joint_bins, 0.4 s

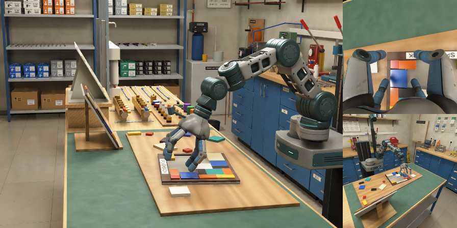R joints -69 57 34 86 3 33 157, 672 257 81, 45 5 -89, -74 -54 -41, 98, tips 0 -59 157, 59 0 158, 0 58 158, -58 0 157. Torso joints 577. Base. Camera 1062 1698 563, -24 -95 -22, -97 24 1

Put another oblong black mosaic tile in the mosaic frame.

128 156 102 163 116 120 108 143 128 132 128 122 128 128 128 123 128 134 128 128 128 128 128 128
